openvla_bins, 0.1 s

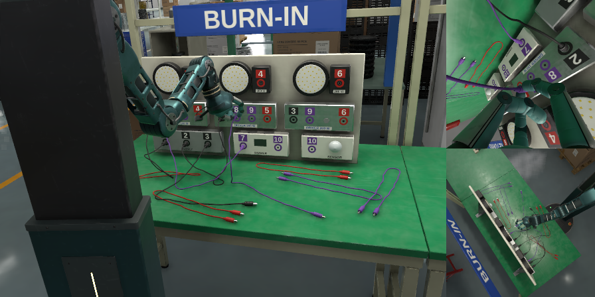R 45 -114 1437, 51 37 78, 4 -91 40, 20, tips 0 30 106, 10 6 148, -12 7 149. Base. Camera 676, -7 -92 -39

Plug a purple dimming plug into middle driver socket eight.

126 128 139 122 124 124 30 128 128 128 128 128 128 128 128 128 128 128 128
